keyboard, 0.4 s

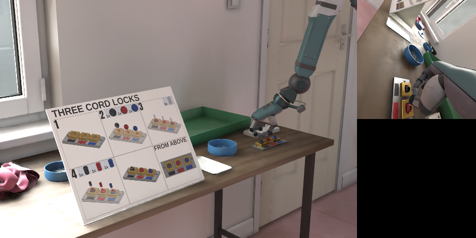R 294 529 1671, -8 99 14, -99 -7 -9, 0, tips 17 36 106, 19 51 108, 7 43 72. Base. Camera 563, 0 27 96, 100 0 0

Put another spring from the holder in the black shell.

> f10 s4 q1
